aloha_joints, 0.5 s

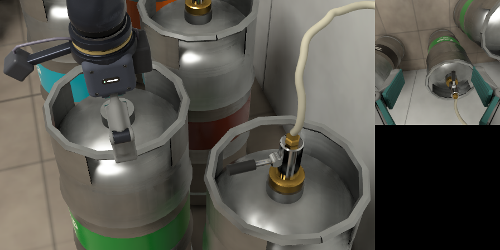R joints -47 43 -1 121 5 12 45, 360 259 838, 4 4 -100, 6 100 4, 94. Camera 310 -250 1357, 18 67 -72, 96 -27 -2
[-0.826, 0.758, -0.026, 2.119, 0.079, 0.206, 0.789, 0.98]

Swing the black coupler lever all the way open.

[-0.847, 0.998, 0.009, 2.158, 0.296, -0.470, 1.005, 0.50]
